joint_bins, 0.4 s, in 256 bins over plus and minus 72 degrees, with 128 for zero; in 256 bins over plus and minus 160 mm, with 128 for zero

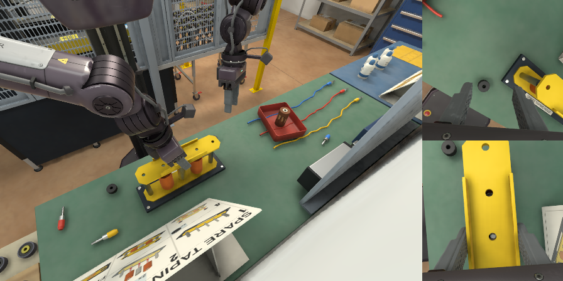R joints 84 24 -110 93 -50 1 -113, 462 8 125, 0 33 -94, 100 0 0, 56. L joints 88 68 -107 127 -61 -20 -3, 405 220 178, 25 -12 -96, 52 -82 24, 50. Torso joints 858. Base. Camera 760 -99 581, -52 36 -78, 54 84 3

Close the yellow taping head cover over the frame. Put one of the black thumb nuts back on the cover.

127 127 127 127 129 127 128 92 128 128 128 128 128 127 128 115 128 128 128 128
